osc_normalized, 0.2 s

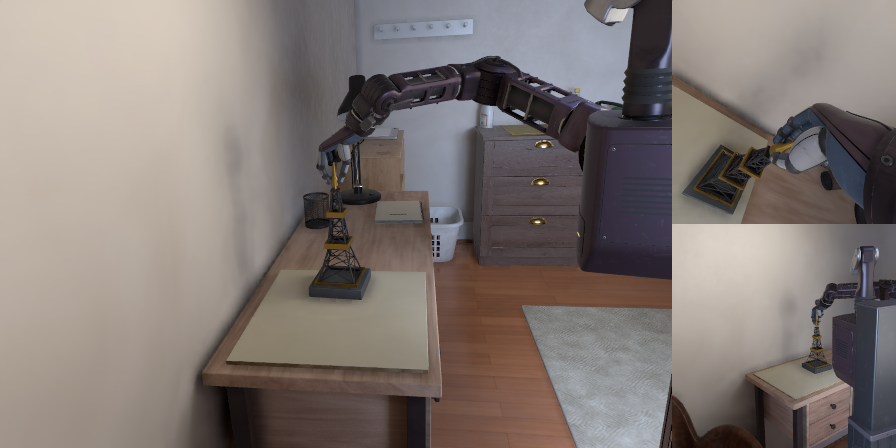R 619 -115 266, 4 0 -100, 99 10 4, 10, tips 13 28 104, 21 49 105, 5 51 105, -8 35 47, -18 35 43. Base. Camera 176 865 529, 39 -86 -32, -92 -40 -5

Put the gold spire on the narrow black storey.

[0.000, 0.003, -0.022, 0.000, 0.000, 0.000, 1.00, 0.000, 0.000, 0.000, 0.000, 0.000, 0.000, 0.000, 0.000, 0.000, 0.000, 0.000, 0.000, 0.000, 0.000, 0.000, 0.000, 0.000, 0.000]
